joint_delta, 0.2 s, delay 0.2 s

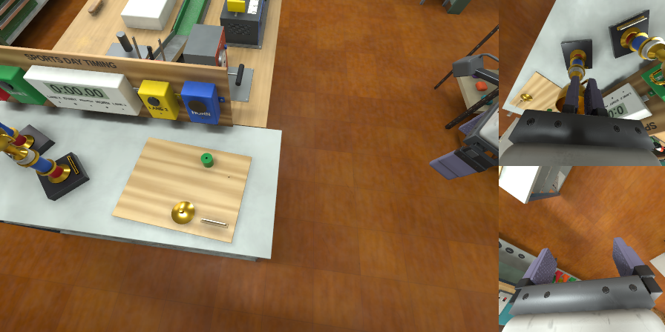R joints 95 67 -76 117 -81 100 3, 441 -329 1294, 6 6 -100, 75 -66 1, 94. L joints 72 76 -66 50 82 -93 -88, 428 770 1169, 0 0 -100, 87 50 0, 13. Torso joints 498. Base. Camera 220 6 1624, 42 4 -91, 10 -99 0

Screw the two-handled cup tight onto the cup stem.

L491507509603505487595558 B500500500
